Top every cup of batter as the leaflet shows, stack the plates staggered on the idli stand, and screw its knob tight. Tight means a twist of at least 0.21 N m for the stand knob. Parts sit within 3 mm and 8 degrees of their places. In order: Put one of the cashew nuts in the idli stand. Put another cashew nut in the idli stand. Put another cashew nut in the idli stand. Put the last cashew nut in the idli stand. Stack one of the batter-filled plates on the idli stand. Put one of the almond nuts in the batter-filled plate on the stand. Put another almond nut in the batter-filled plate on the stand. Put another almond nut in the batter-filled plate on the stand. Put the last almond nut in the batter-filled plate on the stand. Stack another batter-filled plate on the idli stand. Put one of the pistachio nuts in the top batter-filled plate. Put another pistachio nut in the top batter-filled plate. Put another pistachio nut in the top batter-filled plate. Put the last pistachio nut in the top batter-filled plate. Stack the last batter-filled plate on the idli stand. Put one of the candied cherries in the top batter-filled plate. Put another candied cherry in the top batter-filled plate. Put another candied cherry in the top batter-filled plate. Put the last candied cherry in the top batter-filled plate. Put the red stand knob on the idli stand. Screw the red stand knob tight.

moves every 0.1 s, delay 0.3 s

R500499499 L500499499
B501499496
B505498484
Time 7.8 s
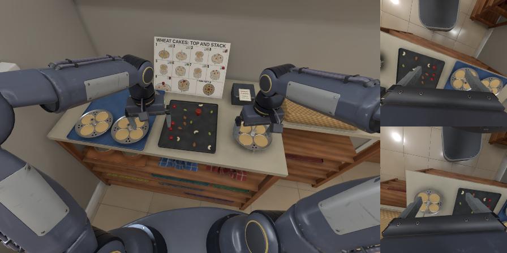C553 R554623334500600500400500491110e576531266 L467623344500600500400500491110e432533280 E494553

B510496468
B514494454
L500500500 B517491442
B520490432
B522489425
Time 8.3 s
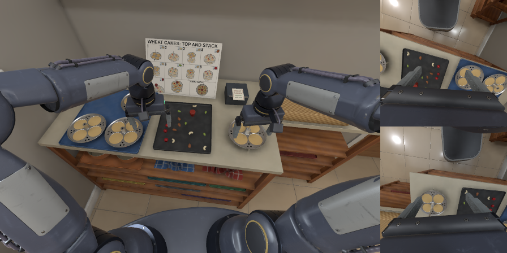C553 R554623334500600500400500491110e576531267 L467622344500600500400500491110e431533279 E494553

R500500499 B522489424
B521489427
B520490432
B517491443
B514493455
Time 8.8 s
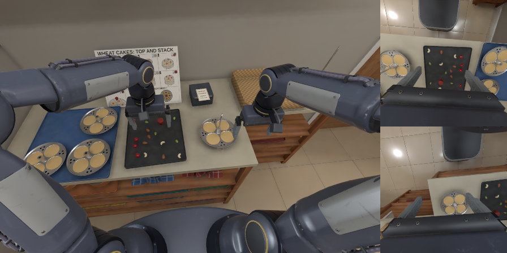C553 R554623334500600500400500491110e575531267 L467623344500600500400500491110e430533277 E494553

B509496470
B504499487
hold
hold
hold
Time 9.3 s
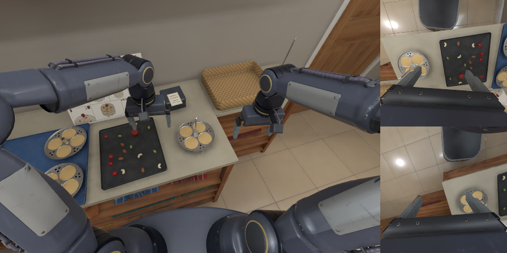C553 R554623334500600500400500491110e576531266 L467623343500600500400500491110e431533279 E494553

hold
E509500
E532501
E565502
E594503
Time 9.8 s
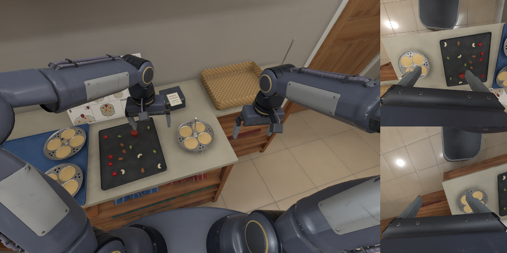C553 R554623334500600500400500491110e576531266 L467623344500600500400500491110e432533280 E495553

E607503
E600503
E571502
hold
hold
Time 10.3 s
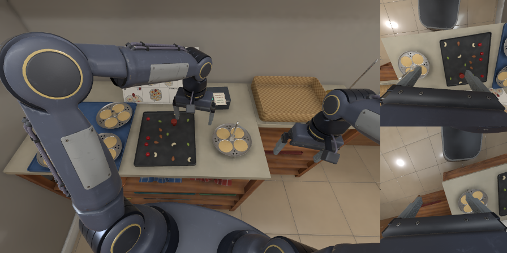C553 R588623307500600500404500529110e584531236 L511622348500600500404500529110e455533302 E516554

hold
hold
hold
hold
R499494497 L496498499500501500500
R499489492 L491498500500504500460
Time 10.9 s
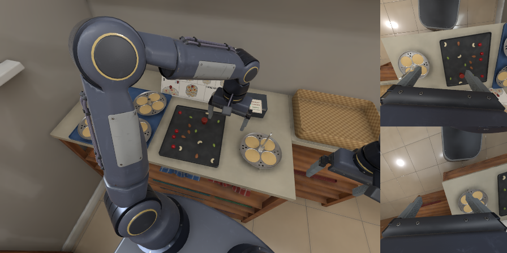C554 R601622289500600500411500546110e584530220 L533622344500600500411500546110e469533309 E527554

R499486479 L482505501499511501460
R499488465 L474516502497518502460
R499492453 L466530503496527503500
R499496448 L459540504496533503500
R498499452 L456546504497536504460
R499501460 L455549504498537505460
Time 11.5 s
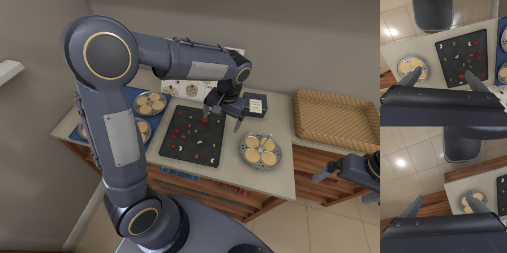C554 R601618281500600500411500546110e579530212 L527625345498600498419500558110e466533310 E527554

R500501469 L456551504498536505467
R500501479 L460547504499533505500
R499500486 L466541504499527504500
R499500490 L471536503500521503500
R499499493 L478528502500514502500
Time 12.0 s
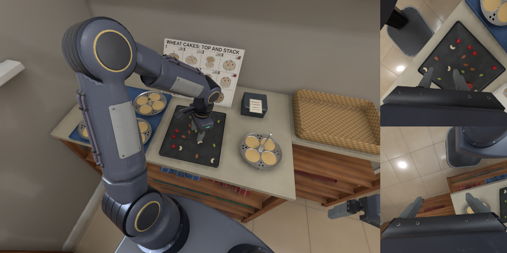C554 R601617259500600500411500546110e566532194 L505649347489599496468500595041e463538318 E527554

R500499496 L485520500501508502500
L491514500501504501500
L495509500
R499500499 L497505500
L498503500500500500500
